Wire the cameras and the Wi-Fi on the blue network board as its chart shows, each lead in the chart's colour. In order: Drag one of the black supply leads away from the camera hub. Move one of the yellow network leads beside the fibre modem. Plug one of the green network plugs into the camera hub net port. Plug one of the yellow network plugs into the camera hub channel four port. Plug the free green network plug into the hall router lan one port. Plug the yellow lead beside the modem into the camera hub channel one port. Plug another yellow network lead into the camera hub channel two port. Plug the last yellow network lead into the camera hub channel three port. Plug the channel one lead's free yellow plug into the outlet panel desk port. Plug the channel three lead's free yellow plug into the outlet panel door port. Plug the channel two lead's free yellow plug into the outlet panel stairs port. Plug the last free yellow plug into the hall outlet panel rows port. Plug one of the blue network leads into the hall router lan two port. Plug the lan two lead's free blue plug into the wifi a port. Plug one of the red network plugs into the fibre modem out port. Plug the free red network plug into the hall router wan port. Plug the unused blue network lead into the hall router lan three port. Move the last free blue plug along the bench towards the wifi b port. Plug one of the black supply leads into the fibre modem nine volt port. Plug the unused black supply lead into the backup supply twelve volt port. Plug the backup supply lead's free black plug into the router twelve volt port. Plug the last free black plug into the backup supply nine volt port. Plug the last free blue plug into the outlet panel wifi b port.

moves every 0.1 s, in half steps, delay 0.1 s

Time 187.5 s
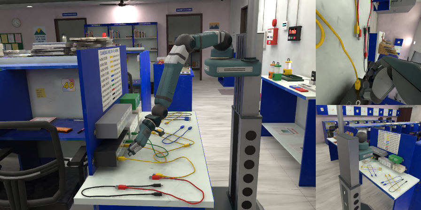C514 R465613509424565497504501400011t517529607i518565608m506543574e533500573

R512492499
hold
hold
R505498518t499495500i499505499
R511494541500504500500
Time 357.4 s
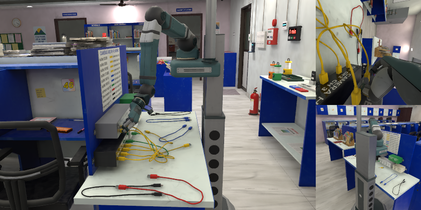C514 R454595523428568488518501402003t523535605i518561607m506545563e496470575

R495500492
hold
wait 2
R499500492
R503500494500498500500
R503500494t498520488
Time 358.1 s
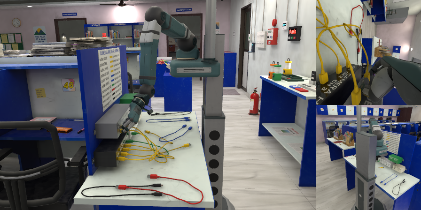C514 R454595523428568488518501402003t523535605i518560607m506545563e496470575

hold
hold
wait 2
R500500498500500500500
hold
hold
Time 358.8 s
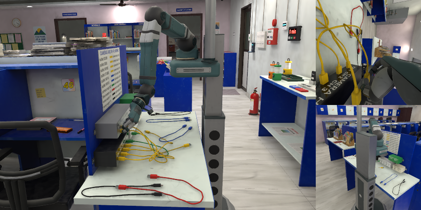C514 R455595524428569488518501402003t522535606i518560608m506545563e496470575

Rt500520486i503485491
Rt500513492i502490495
Rt500502499i500498499
R500500498t500498500i499501500
R500500498t500496501i499504500
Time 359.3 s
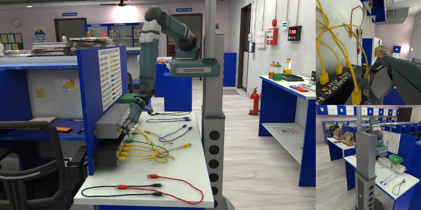C514 R455595523428569488518501402004t522534606i518560608m506545563e496470575

Rt500496500i500504500
hold
Rt499498500i500502500m500499504
Rt498499500m500499505
R502496500t497499500
